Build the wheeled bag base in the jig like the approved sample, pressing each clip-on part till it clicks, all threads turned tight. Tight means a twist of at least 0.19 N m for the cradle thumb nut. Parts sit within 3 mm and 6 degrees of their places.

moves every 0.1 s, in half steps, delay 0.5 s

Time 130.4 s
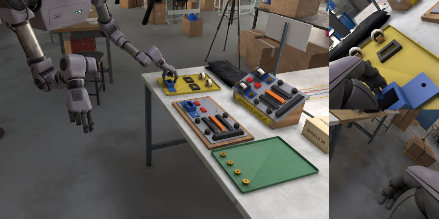C531 R433644455500600500536500407029t515525624i522569625m505569625r489540566l473538560e374633529 L512689648500600500404500473038t515481624i523427625m505427625r489460563l473463556e418614675

L568478412500496500500
L568480412r500499499l500499498
L568482416500498500500
L568486416500496500500
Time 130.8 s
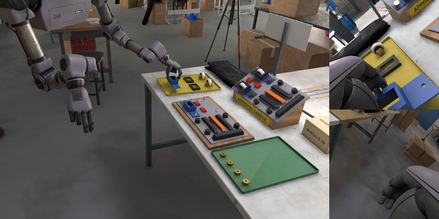C531 R433644455500600500536500407029t515525624i522569625m505569625r489540566l473538560e374633529 L520679640500600500404500472038t515481624i523427626m505427625r489460559l473462554e423617670

L568488414t501479496r500499499l500499499
L568490412500496500500
L568492412
L568496412500498498500
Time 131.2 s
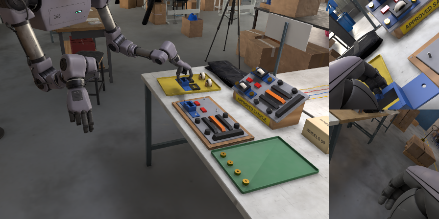C531 R433644455500600500535499407029t515525624i522569625m505569625r489540566l473538560e374633529 L534674621500600500405500470038t515481624i523427626m505427625r488459557l473461552e435628646

L565504418500496498500
L559518428
L548530441
L526532468500498498500
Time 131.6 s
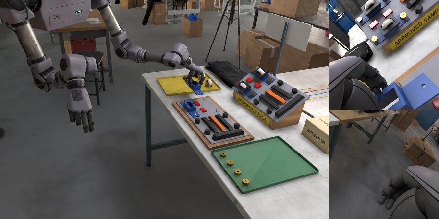C531 R433644455500600500535499407029t515525624i522569625m505569625r489540566l473538560e374633529 L549671603499600500405499468038t515481624i523428626m505427625r488458556l472460551e449628622

L507528492
hold
L498506502
hold
